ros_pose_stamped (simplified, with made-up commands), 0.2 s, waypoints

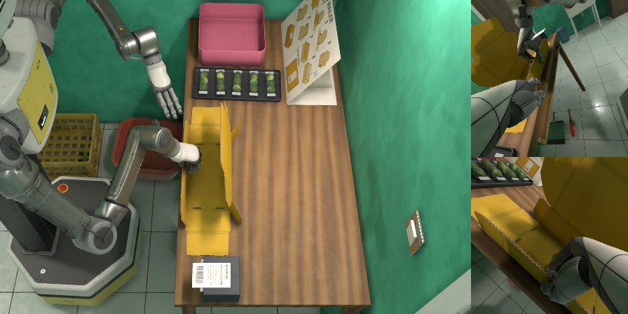R 519 14 842, -12 -1 -99, 97 21 -12, 0, tips 17 42 133, 24 58 135, 6 57 135, -11 53 131. L 398 284 847, 1 -2 -100, -52 86 -2, 37, tips 30 -105 101, 29 -155 105, 5 -162 115, -19 -156 105. Base. Camera 668 -899 2418, 1 52 -85, 100 4 4
right_pose: {position: {x: 0.5194, y: 0.0141, z: 0.8416}, orientation: {x: -0.627, y: -0.777, z: 0.040, w: 0.045}}
right_gripper: {position: 0.0000}
right_thumb: {thumb_x: 0.0173, thumb_y: 0.0422, thumb_z: 0.1330}
right_index: {index_x: 0.0245, index_y: 0.0584, index_z: 0.1348}
right_middle: {middle_x: 0.0061, middle_y: 0.0568, middle_z: 0.1351}
right_ring: {ring_x: -0.0110, ring_y: 0.0528, ring_z: 0.1312}
left_pose: {position: {x: 0.3983, y: 0.2843, z: 0.8471}, orientation: {x: -0.268, y: 0.963, z: -0.012, w: 0.004}}
left_gripper: {position: 0.0375}
left_thumb: {thumb_x: 0.0305, thumb_y: -0.1047, thumb_z: 0.1010}
left_index: {index_x: 0.0286, index_y: -0.1550, index_z: 0.1047}
left_middle: {middle_x: 0.0045, middle_y: -0.1618, middle_z: 0.1150}
left_ring: {ring_x: -0.0188, ring_y: -0.1564, ring_z: 0.1055}
base: {forward: 0.0000, left: 0.0000, turn_left: 0.000}

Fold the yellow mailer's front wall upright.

right_pose: {position: {x: 0.5276, y: 0.0159, z: 0.8329}, orientation: {x: -0.622, y: -0.770, z: 0.092, w: 0.106}}
right_gripper: {position: 0.0010}
right_thumb: {thumb_x: 0.0183, thumb_y: 0.0674, thumb_z: 0.1220}
right_index: {index_x: 0.0225, index_y: 0.0443, index_z: 0.1288}
right_middle: {middle_x: 0.0054, middle_y: 0.0480, middle_z: 0.1304}
right_ring: {ring_x: -0.0109, ring_y: 0.0507, ring_z: 0.1302}
left_pose: {position: {x: 0.3980, y: 0.2842, z: 0.8469}, orientation: {x: -0.268, y: 0.963, z: -0.012, w: 0.004}}
left_gripper: {position: 0.0368}
left_thumb: {thumb_x: 0.0304, thumb_y: -0.1048, thumb_z: 0.1012}
left_index: {index_x: 0.0284, index_y: -0.1544, index_z: 0.1042}
left_middle: {middle_x: 0.0047, middle_y: -0.1649, middle_z: 0.1110}
base: {forward: 0.0001, left: 0.0002, turn_left: 0.001}
